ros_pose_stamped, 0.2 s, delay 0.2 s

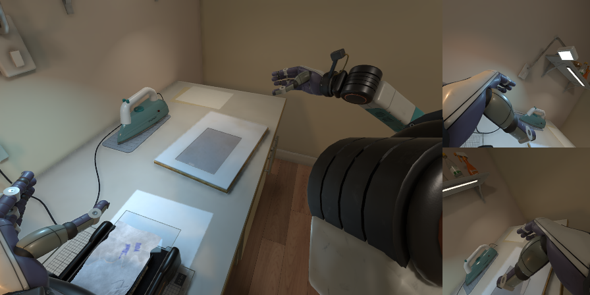R 536 17 268, 41 84 -35, 90 -43 4, 93, tips 15 -10 122, 21 103 119, 4 105 123, -13 105 119, -28 102 98. L 251 522 267, 89 -44 -15, -46 -83 -32, 93, tips 15 10 122, 21 -103 119, 4 -105 123, -13 -106 119, -28 -102 98. Camera -15 364 521, 74 -24 -62, -30 -95 1
right_pose: {position: {x: 0.5359, y: 0.0171, z: 0.2685}, orientation: {x: -0.688, y: -0.448, z: -0.491, w: 0.291}}
right_gripper: {position: 0.0931}
right_thumb: {thumb_x: 0.0148, thumb_y: -0.0097, thumb_z: 0.1220}
right_index: {index_x: 0.0213, index_y: 0.1034, index_z: 0.1191}
right_middle: {middle_x: 0.0039, middle_y: 0.1051, middle_z: 0.1229}
right_ring: {ring_x: -0.0125, ring_y: 0.1054, ring_z: 0.1195}
right_little: {little_x: -0.0284, little_y: 0.1015, little_z: 0.0984}
left_pose: {position: {x: 0.2515, y: 0.5225, z: 0.2669}, orientation: {x: 0.699, y: -0.292, z: 0.651, w: 0.043}}
left_gripper: {position: 0.0931}
left_thumb: {thumb_x: 0.0150, thumb_y: 0.0097, thumb_z: 0.1220}
left_index: {index_x: 0.0213, index_y: -0.1034, index_z: 0.1191}
left_middle: {middle_x: 0.0040, middle_y: -0.1049, middle_z: 0.1229}
left_ring: {ring_x: -0.0126, ring_y: -0.1056, ring_z: 0.1194}
left_little: {little_x: -0.0283, little_y: -0.1015, little_z: 0.0984}

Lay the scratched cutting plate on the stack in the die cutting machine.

right_pose: {position: {x: 0.5427, y: 0.0391, z: 0.2072}, orientation: {x: -0.649, y: -0.564, z: -0.409, w: 0.305}}
left_pose: {position: {x: 0.2515, y: 0.5226, z: 0.2666}, orientation: {x: 0.699, y: -0.292, z: 0.651, w: 0.043}}
